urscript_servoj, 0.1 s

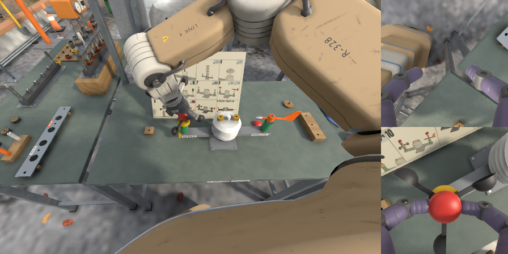R joints 109 -7 -122 86 -75 7 -41, 439 -140 161, 24 -30 -92, -77 -64 1, 28, tips 0 -22 129, 0 23 129. L joints 141 59 -133 117 -81 22 -19, 322 410 252, 0 0 -100, 94 35 0, 56, tips 0 37 146, 0 -36 146. Torso joints 599. Base. Camera 85 -24 599, 55 -22 -81, -37 -93 0
servoj([1.9100, -0.1196, -2.1284, 1.4957, -1.3129, 0.1238, -0.7178]) # right
rq_move(198) # right
set_thumb([0.000, -0.022, 0.129]) # right
set_index([0.000, 0.023, 0.129]) # right
servoj([2.4653, 1.0244, -2.3229, 2.0485, -1.4179, 0.3893, -0.3313]) # left
rq_move(141) # left
set_thumb([0.000, 0.037, 0.146]) # left
set_index([0.000, -0.036, 0.146]) # left
set_torso([0.599])
set_base([0.000, 0.000, 0.0000])

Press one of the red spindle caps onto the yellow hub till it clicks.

servoj([1.9008, -0.1708, -2.1502, 1.4864, -1.3421, 0.0943, -0.6812]) # right
rq_move(228) # right
set_thumb([0.000, -0.001, 0.116]) # right
set_index([0.000, -0.011, 0.105]) # right
servoj([2.4626, 1.0184, -2.3201, 2.0485, -1.4153, 0.3912, -0.3256]) # left
rq_move(140) # left
set_base([0.000, 0.000, 0.0005])
